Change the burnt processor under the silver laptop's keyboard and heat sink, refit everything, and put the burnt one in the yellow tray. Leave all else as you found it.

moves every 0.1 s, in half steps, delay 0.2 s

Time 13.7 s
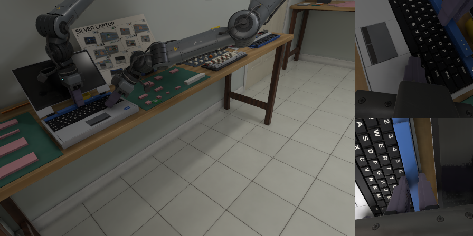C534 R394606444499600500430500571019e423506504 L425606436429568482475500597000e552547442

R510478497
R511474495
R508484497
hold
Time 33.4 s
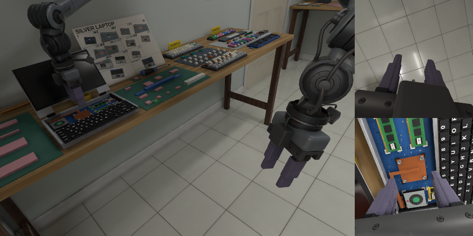C534 R400597431500600499570499429060e428505494 L546598331475597493473500596043e608519393

hold
R500514512500510500485
R501528522500522500468
R503536527500526500500
R501536526500526500460
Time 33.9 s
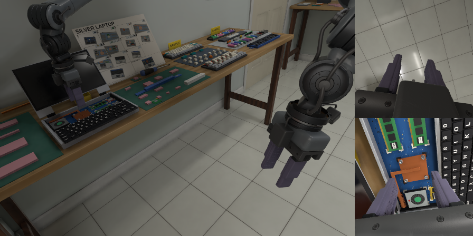C534 R400598431500600500568500426060e428505495 L546598331475597493473500596043e608519393

R501532524500526500464
R499526520500522500500
R500518512500514500500
R501510506500506500500
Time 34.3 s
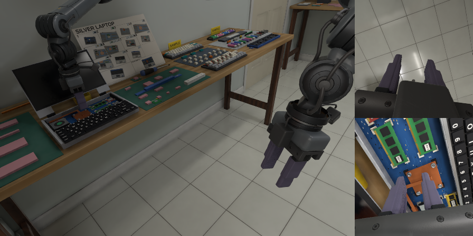C534 R400606437500600500552500414022e426510500 L546598331475597493473500596043e608519393

hold
hold
hold
R500508500
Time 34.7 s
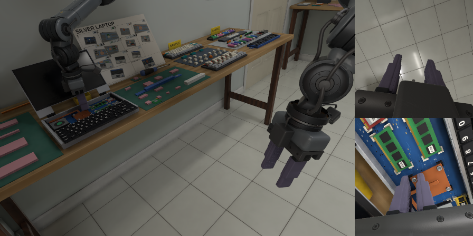C534 R400609439500600500546500411014e426511502 L546598331475597493473500596043e608519393

R500516500500500500486
hold
R500504498
hold
hold
